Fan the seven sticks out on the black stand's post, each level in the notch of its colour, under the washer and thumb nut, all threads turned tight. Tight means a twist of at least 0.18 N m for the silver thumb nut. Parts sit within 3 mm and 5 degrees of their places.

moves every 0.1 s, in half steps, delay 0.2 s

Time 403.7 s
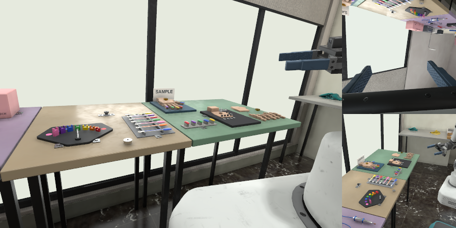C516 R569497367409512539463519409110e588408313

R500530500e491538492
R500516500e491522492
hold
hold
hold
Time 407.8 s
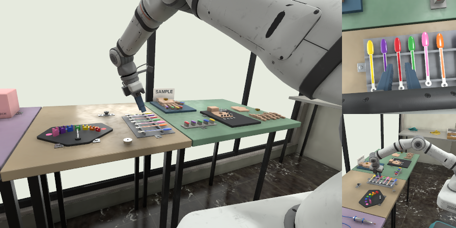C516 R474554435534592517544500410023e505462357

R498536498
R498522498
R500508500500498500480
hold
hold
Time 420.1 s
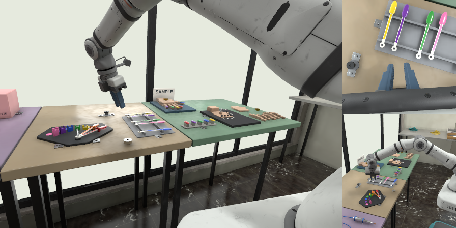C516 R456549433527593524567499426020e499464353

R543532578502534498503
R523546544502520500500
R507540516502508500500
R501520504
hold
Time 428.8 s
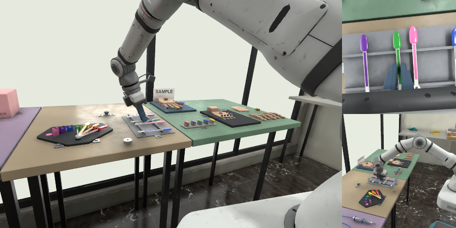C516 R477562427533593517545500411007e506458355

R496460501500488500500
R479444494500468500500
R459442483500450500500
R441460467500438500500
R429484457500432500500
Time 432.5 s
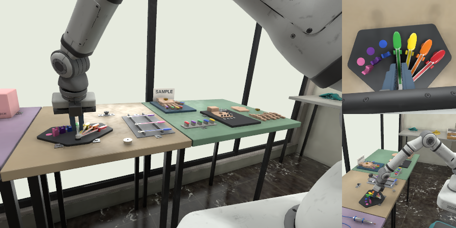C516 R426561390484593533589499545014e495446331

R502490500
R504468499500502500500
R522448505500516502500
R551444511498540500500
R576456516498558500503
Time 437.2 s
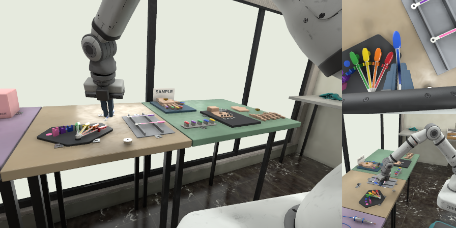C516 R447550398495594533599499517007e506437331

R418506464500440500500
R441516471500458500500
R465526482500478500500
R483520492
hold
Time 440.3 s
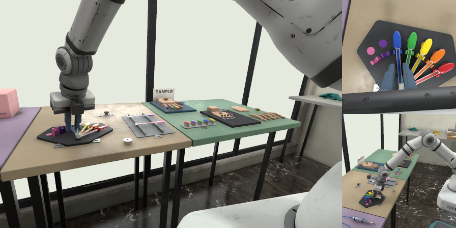C516 R423560388477594525572499569014e496446332

R513452517500516500500
R531446539500538502500
R548458561500556502503
R560480574502566500500
R562496576502570500500
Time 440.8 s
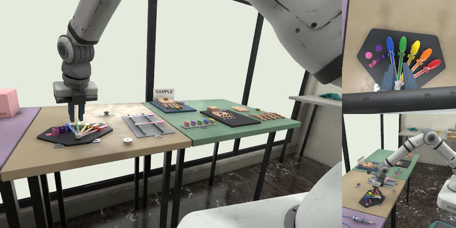C516 R426552392480594527581500558015e499442331

R562500574502572500500
R561500570502572500500
R559500568502570500500
R557500567500570500500
R557498567502572498503
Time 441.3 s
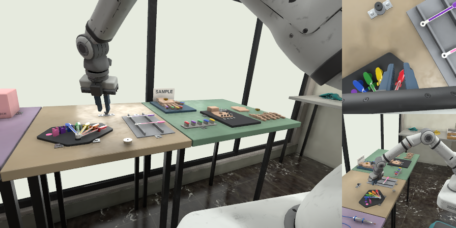C516 R443549412501594535600500497018e502445338

R559500568502572498500
R561500570502570498500
R561508570502568500500
R557522567500564500500
R544534552500550498500
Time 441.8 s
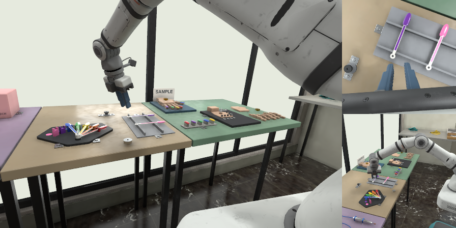C516 R459549431524593528576500435021e502457351

R525546528500530498500
R509538508502514498500
R504518503
hold
R500500500
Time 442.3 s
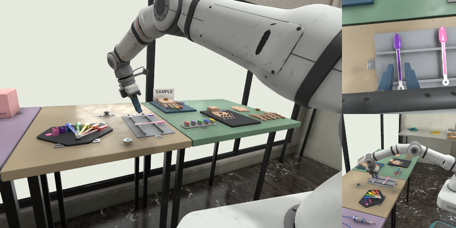C516 R469558442534592517545500411021e502474362

hold
hold
R500514498
R500526498
R500522500
R500508500500500502479
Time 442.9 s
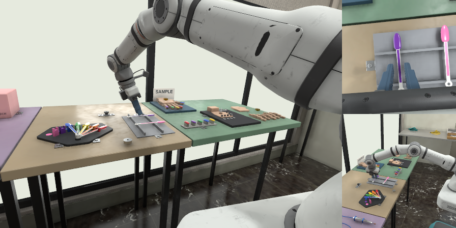C516 R469560442534592517545500411021e502475362

hold
R500498500500500500500
hold
hold
hold
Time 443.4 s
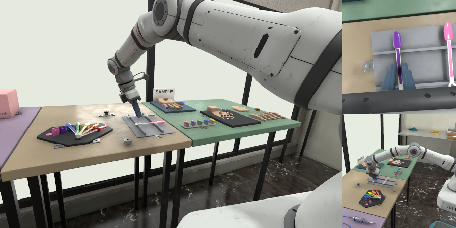C516 R469563442534593517545500411007e502476362

R500496500
R500478500500494500500
R498458502500486500500
R485444495500466500500
R469444483500446500500
R456460466500434500500
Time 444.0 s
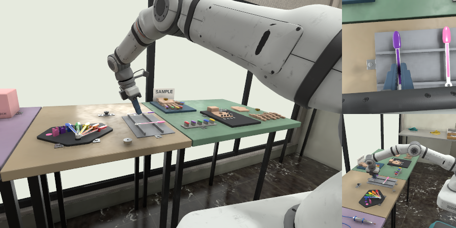C516 R468557443532593520552500415007e503470360

R448482454500432500500
R445496450500430500500
R444500447500430500500
R444500445500430500500
R443500443500430500500
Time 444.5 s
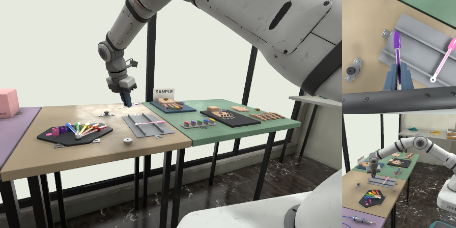C516 R457550434517593534590500456007e503456350

R441500439498430500500
R442498435498430500500
R441498430500430500500
R444500427500430500500
R444500419500430500500
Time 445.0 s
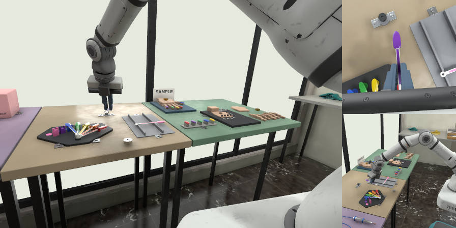C516 R439550415490593536596499527007e503445339

R444500415500430500500
R447502411500434500500
R455508415498442500500
R468518438498460500500
R481524463500480500500
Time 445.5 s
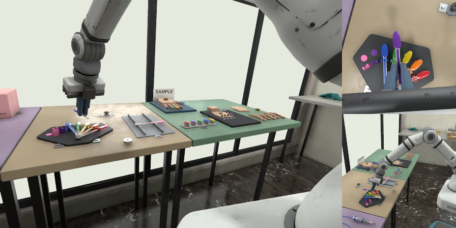C516 R425551393471593523561500579007e501441332

R494520482500492500500
R499508496
R500502500
hold
R500500500
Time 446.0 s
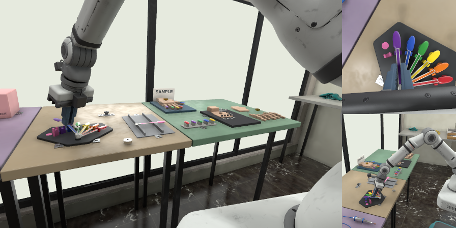C516 R421554385468593518549500587007e499443331

hold
hold
R500502500
R502504498
R502506498
R500510500
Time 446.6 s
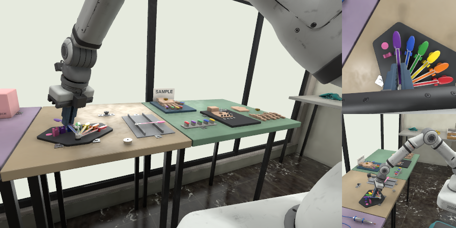C516 R421555385468593518549500587007e499443331

R500516500
R500522500
R500518500
R500510500
hold
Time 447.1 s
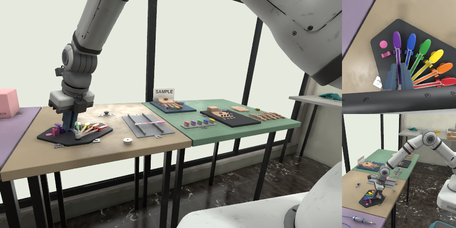C516 R421559385468593518549500587007e497445332

hold
R500500500500500500510
R500500500500500500508
hold
R502502500
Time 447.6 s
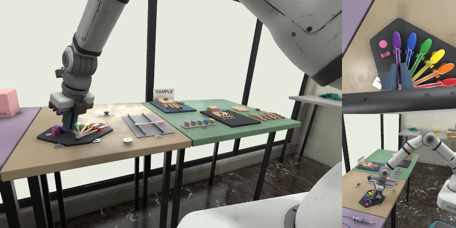C516 R421560385468593518549500587017e497445332

R502498500
R504480501
R507458506500506500500
R529448518500528500500
R550454533500552500503
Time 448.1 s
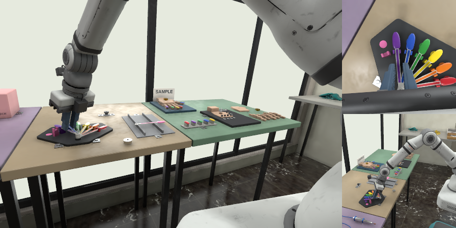C516 R422557386468593518550500587015e498444332

R565472542500566500500
R570490545498570500500
R571500543498572500500
R569500543500572500500
R567498539500572500500
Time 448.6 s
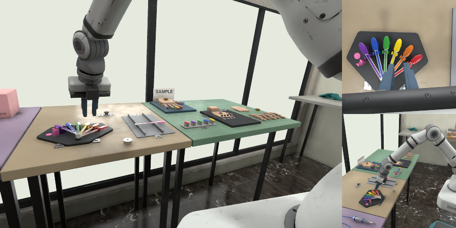C516 R437549395482593531587500550018e505438330

R566500538500572500500
R566500538500572500500
R566500536500572500503
R568500537500572500500
R568500537500572500500
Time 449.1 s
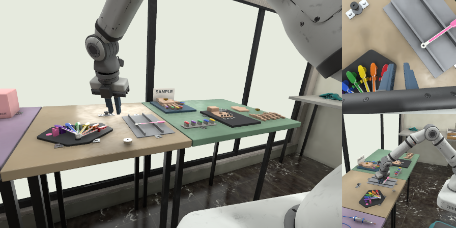C516 R455549406506593536599500484018e507438334

R568500537500572500500
R570504537500572500500
R570514537500570500500
R564528534500562500500
R542538523500544500500
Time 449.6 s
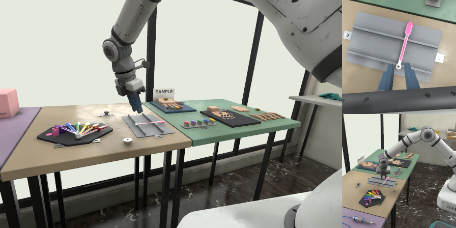C516 R476550417529593523562500421021e510444345

R520542510500524500500
R508528502
R502510500
R500502500500500500500
hold
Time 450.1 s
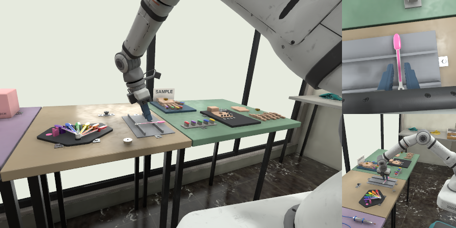C516 R482558421533593516543500410021e510450350

hold
hold
R500512500
R500526500
R500522500
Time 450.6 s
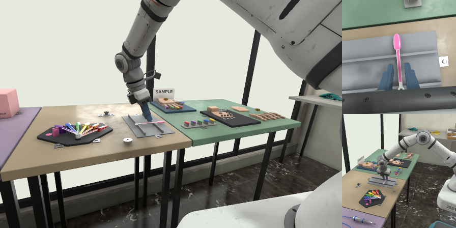C516 R482558421533593516543500410021e509450351

R500506500500500500479
R500500498
hold
hold
hold
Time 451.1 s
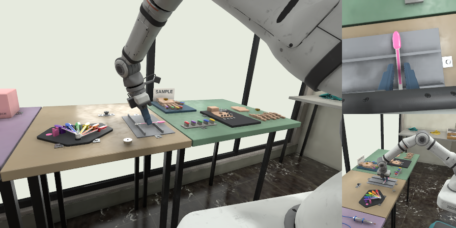C516 R482562421533593516543500410015e509452352

hold
R500496500500498500500
R498480502500494500500
R495462505500484500500
R483450505500462500500
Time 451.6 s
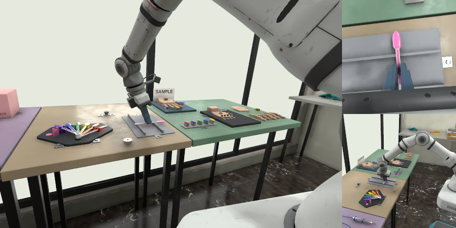C516 R482561421533593516545500411007e509451351

R467448501500444500500
R450462494502434500500
R442480486500430500500
R437492481500430500500
R434496476500430500500
